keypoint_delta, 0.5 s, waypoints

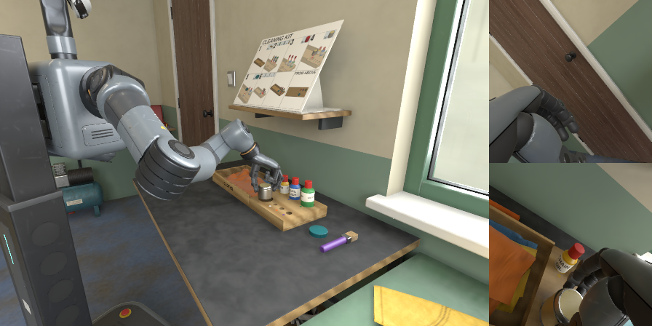R 68 338 831, 0 100 0, 95 0 31, 42, tips 16 16 124, 26 75 125, 6 74 125, -13 42 57. L -493 324 1233, 12 86 49, -21 50 -84, 25, tips 17 -26 123, 25 -67 124, 6 -67 124, -14 -67 121. Camera 417, 0 29 96, 100 1 0

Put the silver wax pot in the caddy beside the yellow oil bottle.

R500502500514500505486500496t501519497i499491499m500491498r500499501 L500500500501498504499502496t500500500i501499500m500500500r500500500
